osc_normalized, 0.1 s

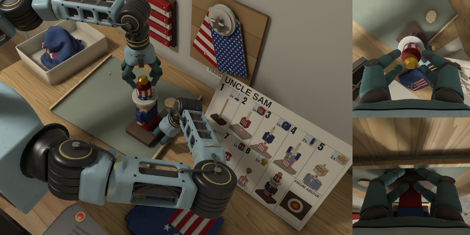R 429 -189 37, 3 45 -89, -100 4 -1, 23, tips 18 -20 130, 19 20 130, -19 13 128, -19 -13 128. L 435 -125 261, 0 0 -100, 66 -75 0, 40, tips 18 28 131, 19 -28 131, -19 -28 131, -19 28 131. Base. Camera -70 -560 935, 51 32 -80, 53 -85 -1

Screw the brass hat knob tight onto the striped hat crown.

[0.000, 0.000, 0.000, 0.000, 0.000, 0.000, 0.50, 0.000, 0.000, 0.000, 0.000, 0.000, 0.000, 0.000, 0.000, 0.000, 0.000, 0.000, 0.000, -0.020, -0.026, -0.001, 0.003, -0.003, 0.013, 0.28, 0.000, 0.000, 0.000, 0.000, 0.000, 0.000, 0.000, 0.000, 0.000, 0.000, 0.000, 0.000, 0.000, 0.000, 0.000]
